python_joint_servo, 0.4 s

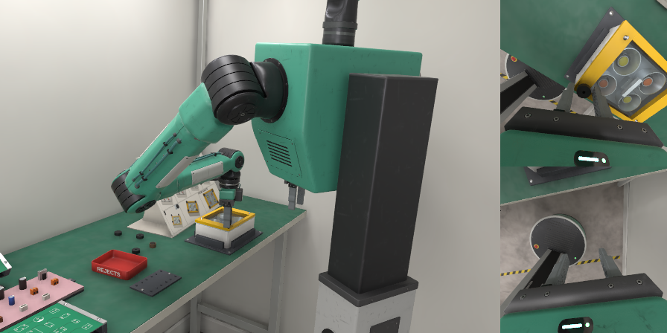R joints 66 45 -99 135 -120 85 63, 345 -150 180, 0 0 -100, 50 -87 0, 56. L joints 43 20 -71 100 47 -95 125, 474 23 95, -1 -1 -100, 82 -57 -1, 34. Torso joints 799. Base. Camera -737 696 635, 83 -51 -24, -51 -86 6
right.servo_j([1.151, 0.780, -1.721, 2.350, -2.101, 1.477, 1.095])
right.gripper.move(0.056)
left.servo_j([0.745, 0.347, -1.245, 1.743, 0.825, -1.664, 2.187])
left.gripper.move(0.034)
torso.move(0.799)
base.move(0.000, 0.000, 0.000)

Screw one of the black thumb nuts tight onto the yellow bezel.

left.servo_j([0.745, 0.347, -1.245, 1.747, 0.825, -1.667, 2.189])
